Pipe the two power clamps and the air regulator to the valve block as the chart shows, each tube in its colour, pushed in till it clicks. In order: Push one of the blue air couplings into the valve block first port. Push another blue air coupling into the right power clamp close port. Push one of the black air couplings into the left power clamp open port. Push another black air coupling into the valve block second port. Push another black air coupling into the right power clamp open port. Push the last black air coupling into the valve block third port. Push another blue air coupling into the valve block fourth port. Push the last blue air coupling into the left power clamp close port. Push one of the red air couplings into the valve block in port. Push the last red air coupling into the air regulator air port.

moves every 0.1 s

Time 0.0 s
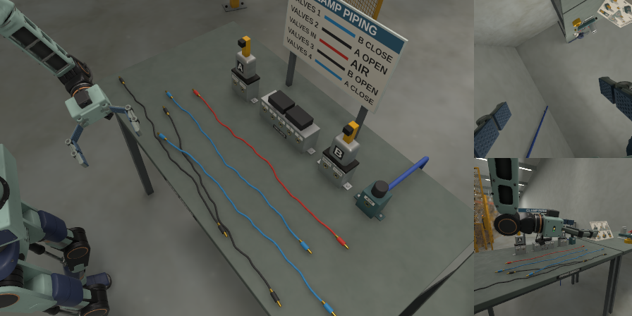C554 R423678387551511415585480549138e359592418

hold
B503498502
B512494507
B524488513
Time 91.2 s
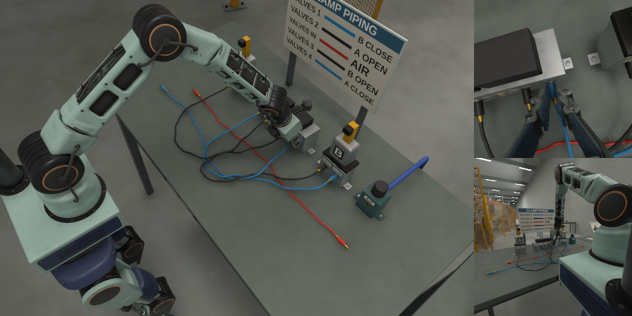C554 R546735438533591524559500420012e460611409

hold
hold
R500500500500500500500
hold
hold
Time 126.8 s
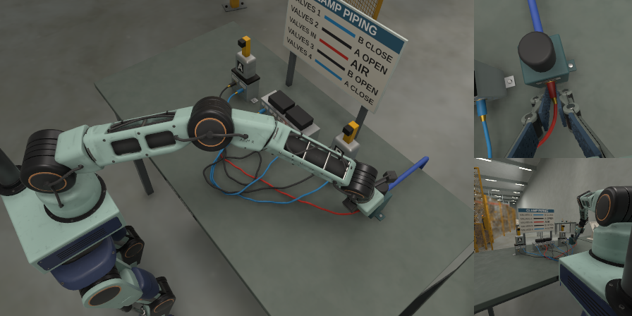C554 R591736378535590526560500420012e486640375

hold
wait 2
R499500499
R498500498
hold
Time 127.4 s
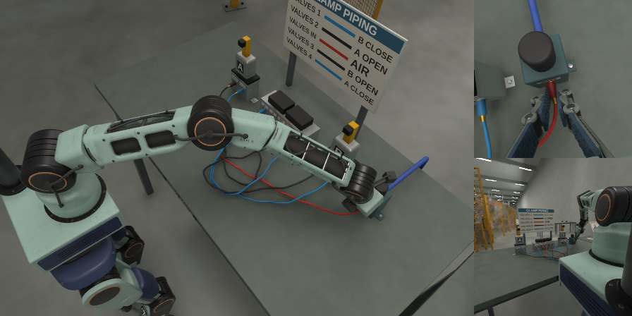C554 R591736378535590526560500420012e486640375

hold
R500499500500500500500
hold
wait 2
R500499499500500500517
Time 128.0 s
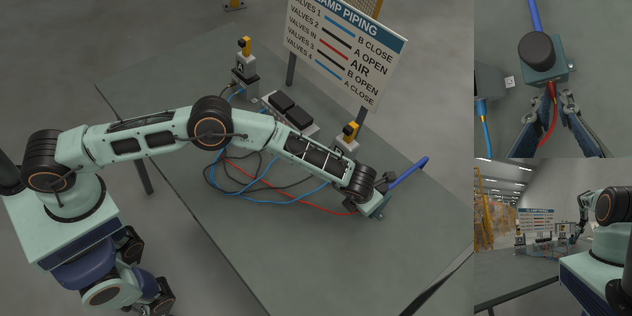C554 R591736378535590526559500420012e486640375

hold
hold
hold
R499500500
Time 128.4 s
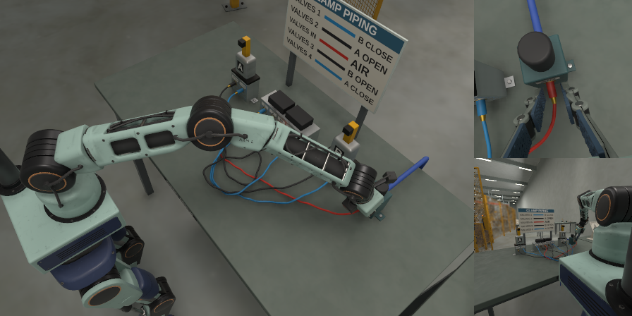C554 R591735378535590526559500419030e486640375

R495489497499500501500
R489475492
R484462488
R480457486
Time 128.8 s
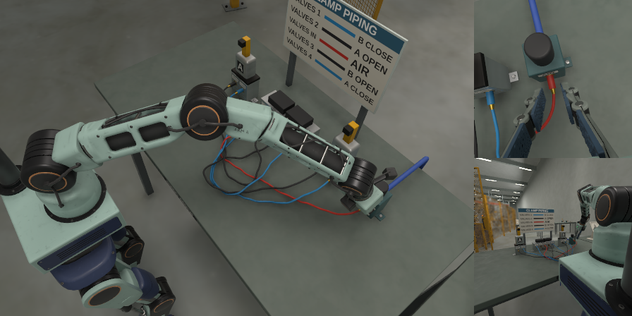C554 R586726374535590525559499419030e482630375

R478458484
R476459483
R474459481
R474462481e480469497
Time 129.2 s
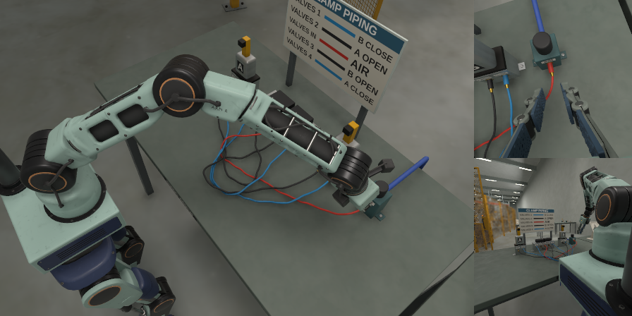C554 R576707367535590525559499419030e473612374

R478467483e482475498
R482474487e486481497
R489485492e492490498
hold
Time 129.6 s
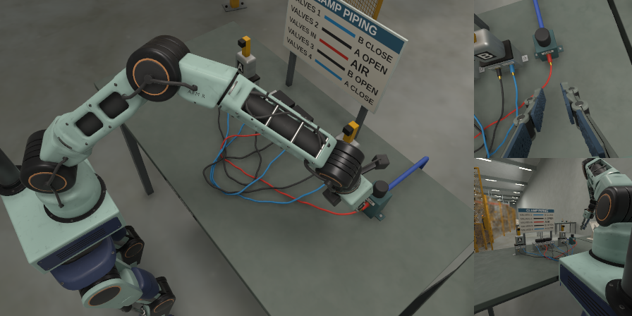C554 R568696361535590525559500419030e466602373

R500500500
hold
hold
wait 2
R501500501
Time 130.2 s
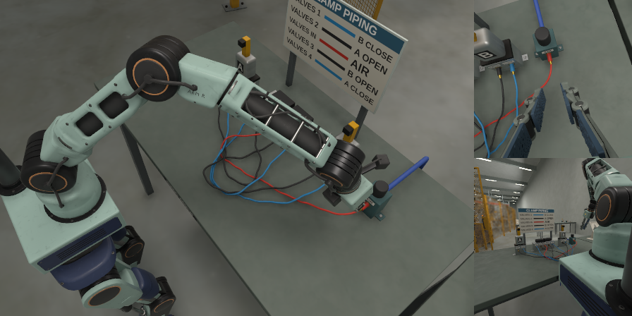C554 R568696361534591525559500419030e466603373

hold
hold
hold
hold
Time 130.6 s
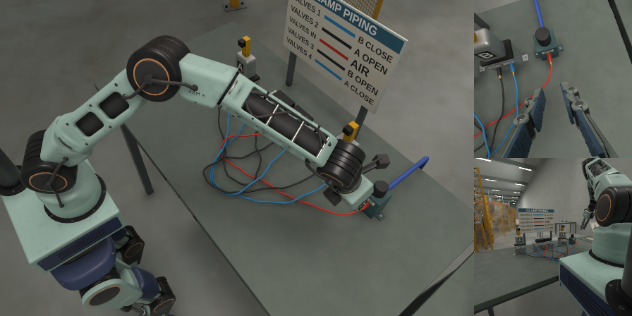C554 R568696361534591525559500419030e467603373

hold
hold
hold
hold
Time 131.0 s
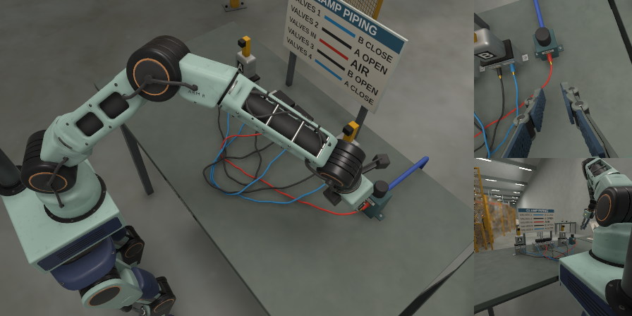C554 R568696361534591525559500419030e467603373

hold
hold
hold
hold
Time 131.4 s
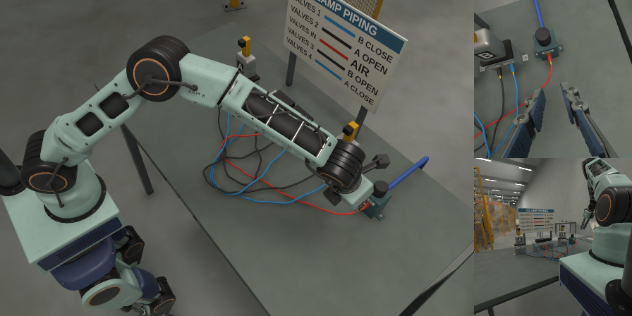C554 R568696361534591525559500419030e467603373

done
